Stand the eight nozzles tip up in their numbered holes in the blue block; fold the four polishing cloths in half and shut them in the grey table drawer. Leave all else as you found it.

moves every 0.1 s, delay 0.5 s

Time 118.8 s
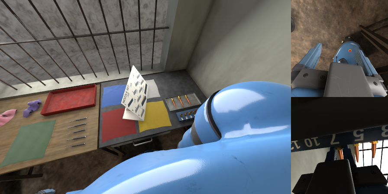C553 R616690355485515598401500485020e554651274 L356696214500600500536500593094e433652224 E475554

hold
hold
hold
hold
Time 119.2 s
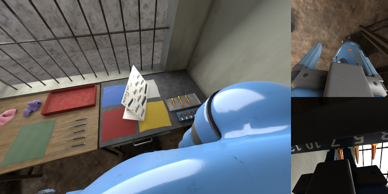C553 R617691355485515598401500485020e556651274 L356696214500600500536500593094e434652225 E475554

R500500500500500500510
R500500500500500500507
hold
hold
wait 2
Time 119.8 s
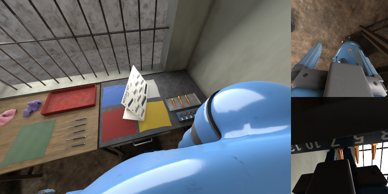C553 R616691355485515598401500485020e555651274 L356696214500600500536500593094e433652224 E475554

hold
hold
hold
R501498497
R501496494
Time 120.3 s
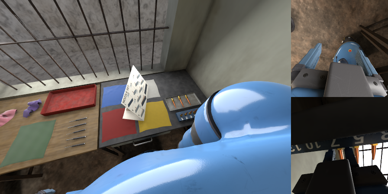C553 R616691355485515598401500485027e555651274 L356696214500600500536500593094e433652224 E475554

R501494491
R502491490499499499500
R503483490498497496500
R502475490498494492500
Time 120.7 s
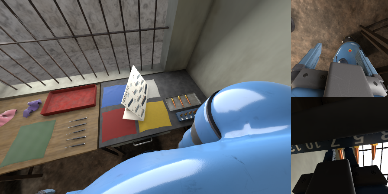C553 R616691355485515598401500485027e555651274 L356696214500600500536500593094e433652224 E475554

R500472492497492488500
R497474494497490486500
R494478496497489485500
R493482498498489485500
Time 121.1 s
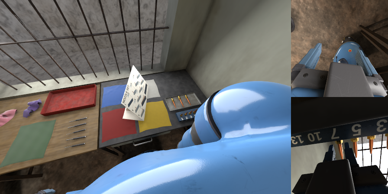C553 R617688351485516598401501485027e554651273 L356696214500600500536500593094e433652224 E475554

R492485501498488486500
R491488502498488486500
R490491503498488485500
R490493503499488485500
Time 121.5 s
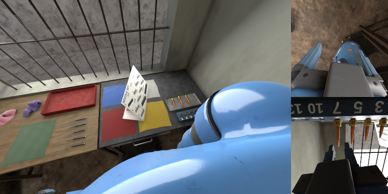C553 R616676347476525594406518471027e553651272 L356696214500600500536500593094e433652224 E475554

R489495504499488486500
R489496505499488486500
R488497506499488486500
R488498506499488486500
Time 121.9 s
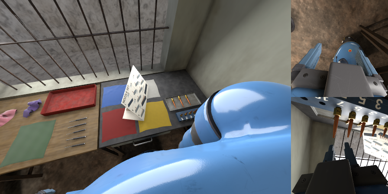C553 R613670348468533589417535457027e555651273 L356696214500600500536500593094e433652224 E475554

R488500506500488487500
R488500507500487487500
R487501507500487487500
R487502507500487487500
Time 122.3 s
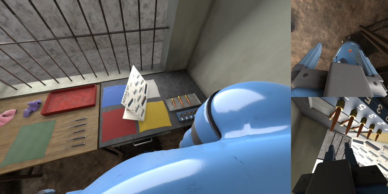C553 R608668350460545580439552440027e557651275 L356696214500600500536500593094e433652224 E475554

R487503507501487487500
R487503508501487487500
R487503508500487487500
R488504509501487487500
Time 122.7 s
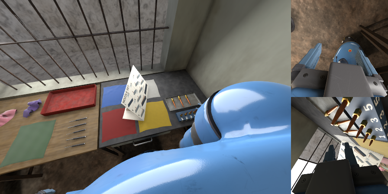C553 R603668352456553573460561432027e557651277 L356696214500600500536500593094e433652224 E475554

R488505509501487487500
R488505509501486487500
R487505509501486488500
R487506509501486488500
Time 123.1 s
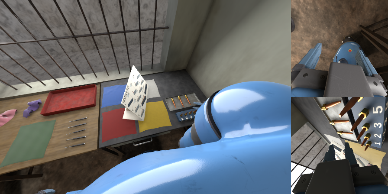C553 R597669356454562564488567427027e557650279 L356696214500600500536500593094e433652224 E475554

R487506509501486488500
R487506510501486488500
R488507510501486488500
R488508510502486488500
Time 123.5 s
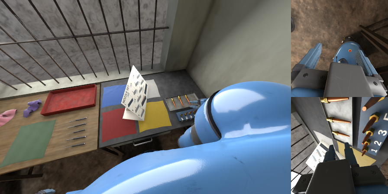C553 R591672360455571554520567428027e556650281 L356696214500600500536500593094e433652224 E475554

R487508510502486489500
R487508510501486489500
R488508510501486488500
R488508510501485488500
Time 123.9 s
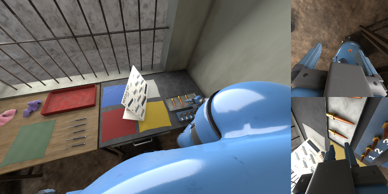C553 R585674365459579546547561437027e555650283 L356696214500600500536500593094e433652224 E475554

R488508510501485489500
R489509511501486489500
R489509511501486489500
R489509511501485489500
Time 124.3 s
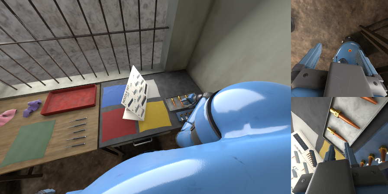C553 R580678369464585539570552451027e554650286 L356696214500600500536500593094e433652224 E475554

R490509511501485489500
R490510510501485489500
R490510510501485489500
R491509510501485489500
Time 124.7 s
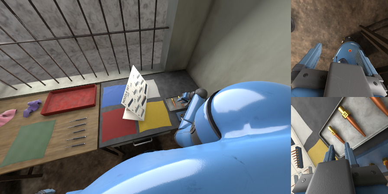C553 R575682374472590532587538469027e552650288 L356696214500600500536500593094e433652224 E475554

R493509510501485490500
R494509509501486490500
R496508507501488491500
R498506505501490493500
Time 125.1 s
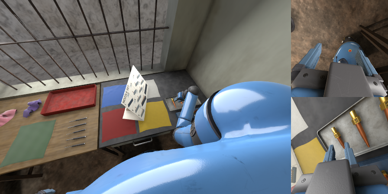C553 R570686378479594528596525489027e551649291 L356696214500600500536500593094e433652224 E475554

R500504503500493495500
R501503501500496497500
R501502500
hold
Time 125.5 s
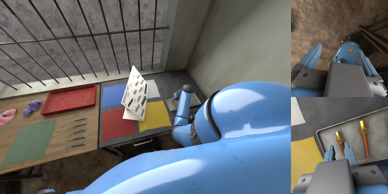C553 R567691383490596526599507514027e549649293 L356696214500600500536500593094e433652224 E475554

hold
R500503500
R500506499500500499500
R500508499
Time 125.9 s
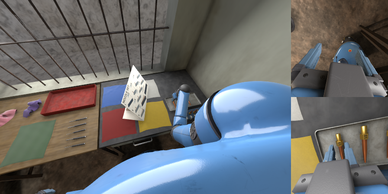C553 R567693384494597525597500523027e548649294 L356696214500600500536500593094e433652224 E475554

R500509500
R500509500
R500509500
R500508500
R500507500
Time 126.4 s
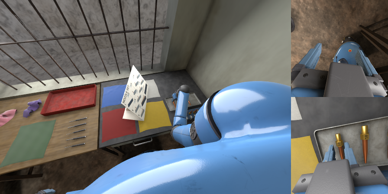C553 R567694384494597525597500523027e548649294 L356696214500600500536500593094e433652224 E475554

R500505500
R500504500
hold
hold
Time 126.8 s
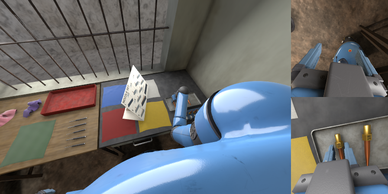C553 R567698384495597525597500523027e548649293 L356696214500600500536500593094e433652224 E475554

R500499500500500500472
hold
hold
hold
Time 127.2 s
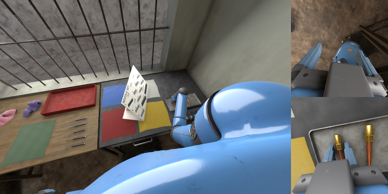C553 R567701384495597525597500523027e548649293 L356696214500600500536500593094e433652224 E475554

hold
hold
R500493500500503502500
R500486500500507505500
R501480499500511507500
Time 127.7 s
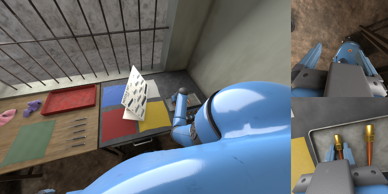C553 R567701384495597525597500523022e548649293 L356696214500600500536500593094e433652224 E475554

R502478499501514509500
R503478498501515510500
R504481498500515510500
R505483498500515510500
R506484497500515511500
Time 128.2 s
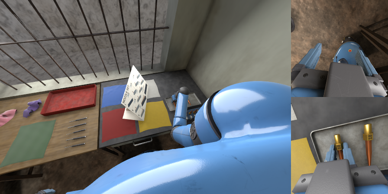C553 R567698384492596525598503518022e548649293 L356696214500600500536500593094e433652224 E475554

R506486497500515511500
R507487497500515510500
R507487497500515510500
R507488497500515511500
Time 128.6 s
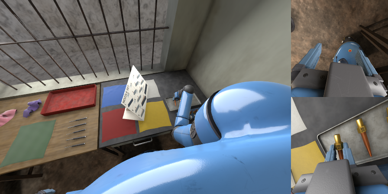C553 R568690384486595528599515499022e550649293 L356696214500600500536500593094e433652224 E475554

R508489497500515511500
R508490496500514511500
R508490496500514511500
R509490497500514511500
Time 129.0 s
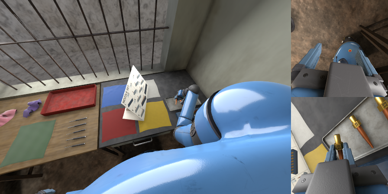C553 R570684383478592533592531476022e552649292 L356696214500600500536500593094e433652224 E475554

R509491497500514511500
R509491497500514511500
R509491496500514512500
R509492496500514512500
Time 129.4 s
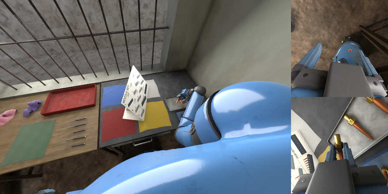C553 R574678381470587540576547454022e553649291 L356696214500600500536500593094e433652224 E475554

R510493496500514512500
R510493496500514512500
R510493496500514512500
R510493496500514512500
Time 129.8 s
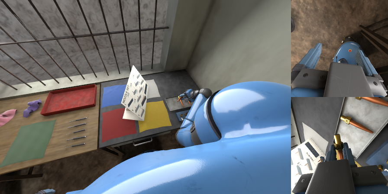C553 R578674380465581547555558440022e555649289 L356696214500600500536500593094e433652224 E475554

R510494496500513512500
R511494497500513512500
R511494497500513512500
R511494496500513512500
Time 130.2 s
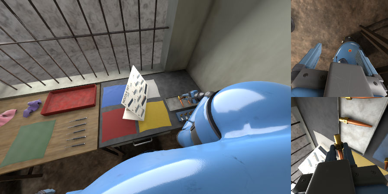C553 R582671378462574555529566431022e555649287 L356696214500600500536500593094e433652224 E475554

R512495495501513513500
R512495495501513513500
R511496496501513513500
R512496496501513513500
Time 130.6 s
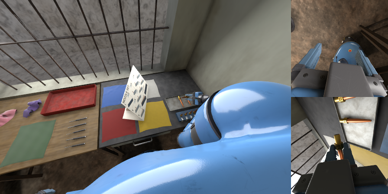C553 R586668376461568562505569428022e556650284 L356696214500600500536500593094e433652224 E475554

R512496495501512513500
R513496495501512513500
R513497495502512514500
R512497495502512514500
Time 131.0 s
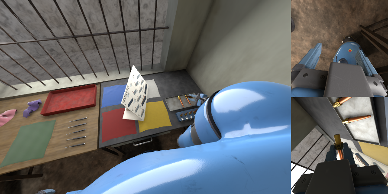C553 R592666374462559571473567431022e555650282 L356696214500600500536500593094e433652224 E475554

R513497495502512514500
R514498495502512513500
R514499495502512514500
R513499495503511514500
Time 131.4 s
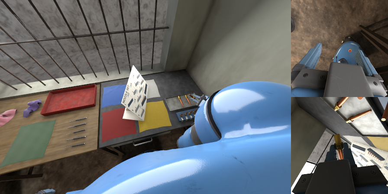C553 R598664372465550579448560439022e555651279 L356696214500600500536500593094e433652224 E475554

R514500494503511514500
R515501494503511514500
R515501494503511514500
R515502493504511514500
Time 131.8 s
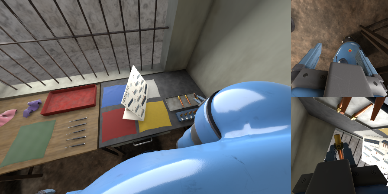C553 R604663370471540587426548453022e553651277 L356696214500600500536500593094e433652224 E475554

R515503493504510514500
R516505492504510514500
R518508492505510514500
R519512490505509513500
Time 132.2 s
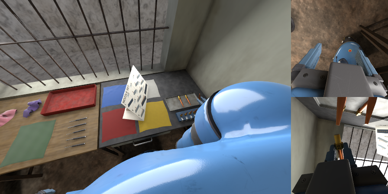C553 R610664367479531593410531469022e552652275 L356696214500600500536500593094e433652224 E475554

R520522488503506508500
R520532487
R513532490
R506527494
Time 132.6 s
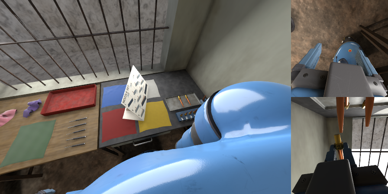C553 R616665365487523597402515483022e551652274 L356696214500600500536500593094e433652224 E475554

R501520497
R499513499
R499506499
hold
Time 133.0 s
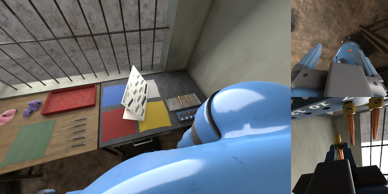C553 R625675359495515599400500495022e555651274 L356696214500600500536500593094e434652224 E475554

hold
hold
R499500500
hold
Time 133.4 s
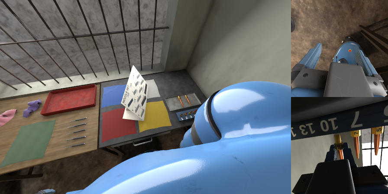C553 R627685357495515599400500495022e558651275 L356696214500600500536500593094e433652224 E475554

R499501500
R499502500
R500503500
R500503500
R500504499
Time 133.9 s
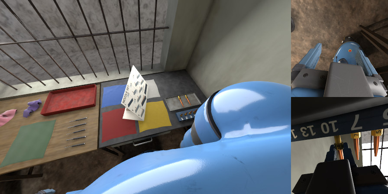C553 R627685357495516599400500495022e558651275 L356696214500600500536500593094e433652224 E475554

R500504499
R500504500
R500503500
R500504500
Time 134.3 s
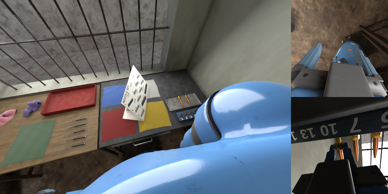C553 R626686357495516599400500495022e558651275 L356696214500600500536500593094e433652224 E475554

R501504500
R501504500
R500504500
R499504500
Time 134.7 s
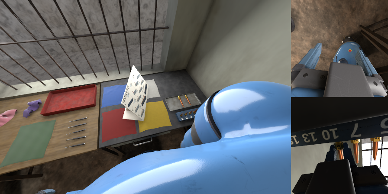C553 R626688357495516599400500495022e559650275 L356696214500600500536500593094e433652224 E475554

R499504500
R500504500
R500506500
R500500500
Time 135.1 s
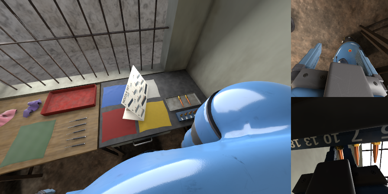C553 R627690357495515599400500495022e560650276 L356696214500600500536500593094e433652224 E475554

hold
hold
hold
hold
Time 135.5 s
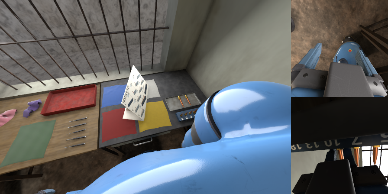C553 R627691358495515599400500495022e561650276 L356696214500600500536500593094e434652225 E475554

hold
R500500500500500500510
R500500500500500500507
hold
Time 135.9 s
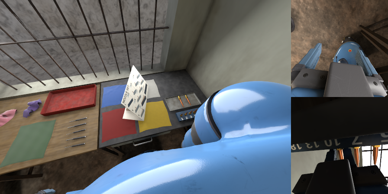C553 R626691357495515599400500495022e560650276 L356696214500600500536500593094e433652224 E475554

hold
hold
hold
hold
hold
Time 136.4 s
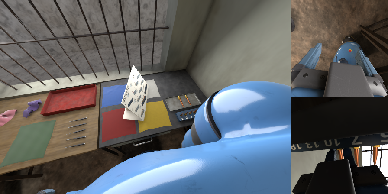C553 R626691357495515599400500495022e560650276 L356696214500600500536500593094e433652224 E475554

hold
R501498497
R501496494500499501500
R501494492
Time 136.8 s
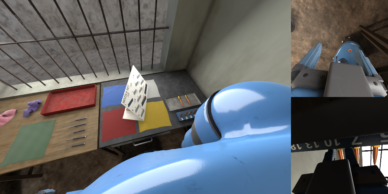C553 R626691357495515599400500495029e560650276 L356696214500600500536500593094e433652224 E475554

R501491490
R502482490499500499500
R502472493499499497500
R501470496498495492500
R499472498497492487500
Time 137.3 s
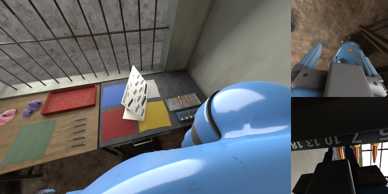C553 R627691356495516599400500495029e560650275 L356696214500600500536500593094e433652224 E475554

R498476501497491485500
R496481503497490485500
R495484505497490484500
R495486506497490484500
